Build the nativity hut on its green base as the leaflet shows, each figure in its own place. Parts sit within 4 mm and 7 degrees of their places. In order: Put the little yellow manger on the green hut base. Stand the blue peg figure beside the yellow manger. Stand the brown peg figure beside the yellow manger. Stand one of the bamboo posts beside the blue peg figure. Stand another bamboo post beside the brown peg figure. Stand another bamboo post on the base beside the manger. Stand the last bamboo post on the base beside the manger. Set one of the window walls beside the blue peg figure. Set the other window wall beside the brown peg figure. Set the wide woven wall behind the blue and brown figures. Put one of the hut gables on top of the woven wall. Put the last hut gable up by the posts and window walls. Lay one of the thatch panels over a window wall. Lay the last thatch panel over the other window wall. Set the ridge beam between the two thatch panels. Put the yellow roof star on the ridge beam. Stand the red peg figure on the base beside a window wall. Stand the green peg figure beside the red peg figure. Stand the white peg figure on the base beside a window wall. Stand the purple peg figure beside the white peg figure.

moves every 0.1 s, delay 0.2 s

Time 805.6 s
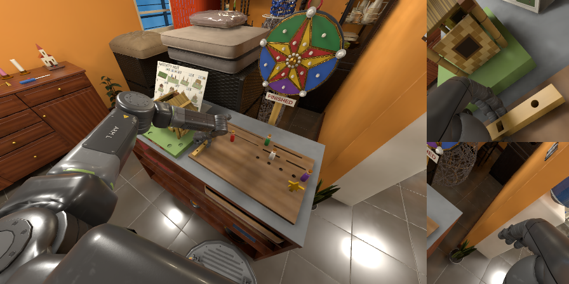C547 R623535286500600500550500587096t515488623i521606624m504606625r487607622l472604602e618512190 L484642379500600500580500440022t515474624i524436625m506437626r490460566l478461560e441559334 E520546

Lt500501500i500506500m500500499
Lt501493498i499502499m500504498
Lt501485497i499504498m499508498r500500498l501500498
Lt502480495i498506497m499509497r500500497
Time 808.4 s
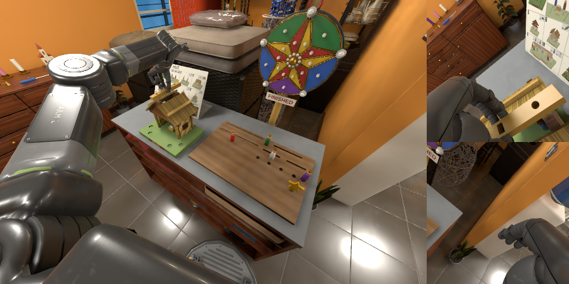C547 R623535286500600500550500587096t515488623i521606624m504606625r487607622l472604602e618512190 L438582416500600499580500440017t515472624i524440625m507440625r490458556l478458551e424535329 E520546

hold
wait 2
L500498500
hold
hold
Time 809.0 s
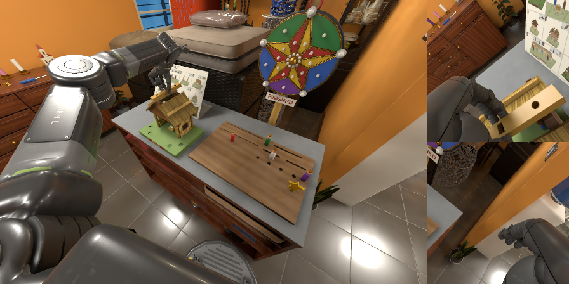C547 R623535286500600500550500587096t515488623i521606624m504606625r487607622l472604602e618512190 L438583416500600500580500441017t515472624i524440625m507440625r490458556l478458551e424535330 E520546

hold
L500500499500500501500
L499501499
L499502499499501502500
L499502499
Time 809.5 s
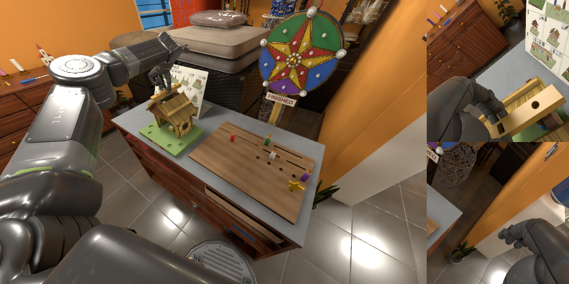C547 R623535286500600500550500587096t515488623i521606624m504606625r487607622l472604602e618512190 L439583417499600500580501440017t515472624i524440625m507440625r490458556l478458551e424535330 E520546

hold
L499501499
L499501499
L499501499e500497499
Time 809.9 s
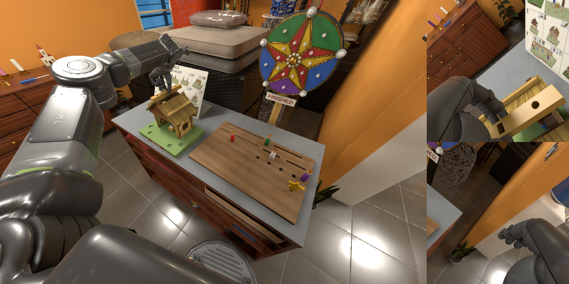C547 R623535286500600500550500587096t515488623i521606624m504606625r487607622l472604602e618512190 L438584416498600499580501440017t515472624i524440625m507440625r490458556l478458551e425536330 E520546

L500501499
L500501499i499507498m499511495r500499500
L500502499
L499503499
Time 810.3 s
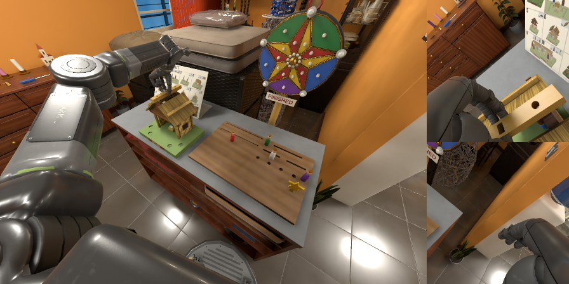C547 R623535286500600500550500587096t515488623i521606624m504606625r487607622l472604602e618512190 L438585416498600499580501440017t515472624i524440625m507440625r490458556l478458551e425535330 E520546

L499503499
L499504499
L499503500
L500502500
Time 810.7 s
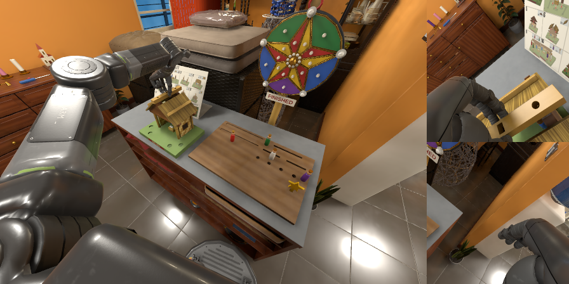C547 R623535286500600500550500587096t515488623i521606624m504606625r487607622l472604602e618512190 L438587416498600499580501440017t515472624i524440626m507440625r490457556l478458551e424536330 E520546

L500500499
hold
L499499499
hold
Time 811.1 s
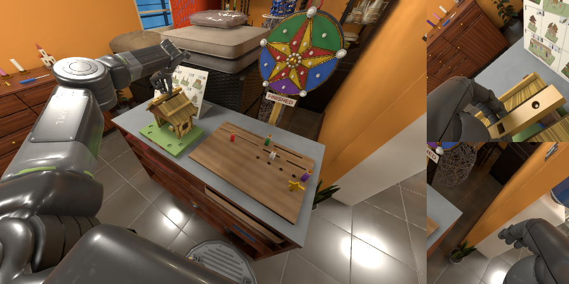C547 R623535286500600500550500587096t515488623i521606624m504606625r487607622l472604602e618512190 L438587416498600499580501440017t515472624i524440626m507440625r490457556l478458551e424537330 E520546

hold
Lt500486496i499505498m499508496
Lt500495499i500502499m500503499
Lt500501500i500499500m500499500
Lt500501500i500499500m500499500
Lt500502500i500498500m500498500
Lt500502500i500497500m500498500
Lt500505500i500493500m500493500r500501501l500501501
Lt500507500i500490500m500489500r500500503l500500503
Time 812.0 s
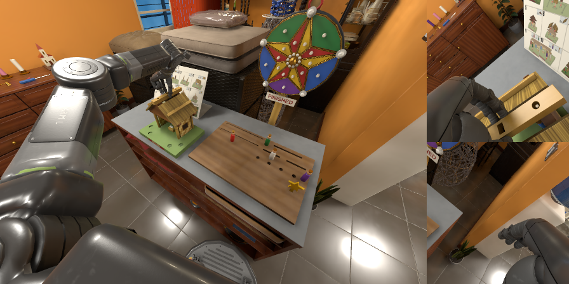C547 R623535286500600500550500587096t515488623i521606624m504606625r487607622l472604602e618512190 L438587416498600499580501440022t515475625i524438625m507438626r490457556l478458551e424537330 E520546

Lt500504500i499492500r500501504l500501504
Lt500501500m499495500r500502507l502503504
Lt500499500l501502505
Lr500501505
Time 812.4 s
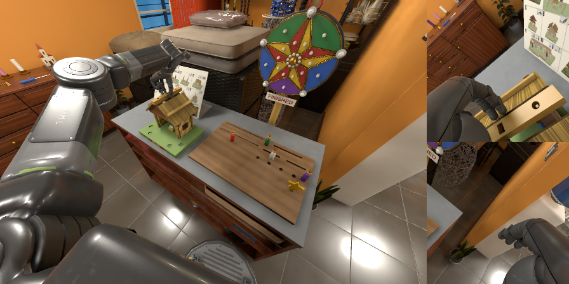C547 R623535286500600500550500587096t515488623i521606624m504606625r487607622l472604602e618512190 L438587416498600499580501440038t515480625i524428626m507427626r490458560l478459554e424537330 E520546

L499498499r500500502l500500502
L500491499r500500502l500500501
L503482497500501500500r500500501
L514473489501504500500
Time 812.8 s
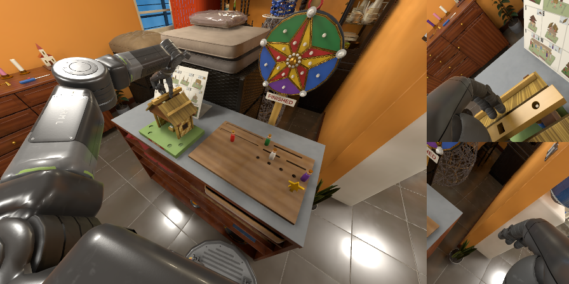C547 R623535286500600500550500587096t515488623i521606624m504606625r487607622l472604602e618512190 L438587416498600499580501440038t515480625i523427626m506427626r490460565l478461559e424536330 E520546

L526471480501508501500
L537484472502512501500e486486492
L544500467501514501500e489491494
L546511465501515501500e492498497
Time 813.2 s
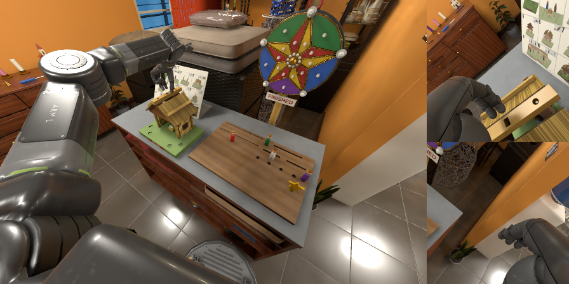C547 R623535286500600500550500587096t515488623i521606624m504606625r487607622l472604602e618512190 L446577411497600500575503434038t515479625i523427626m506427626r490460566l478461559e421531327 E520546

L546514466501515501500e497500499
L547515466501515501500e501500500
L547514465501515501500e506500502
L547514465502515501500e509500503
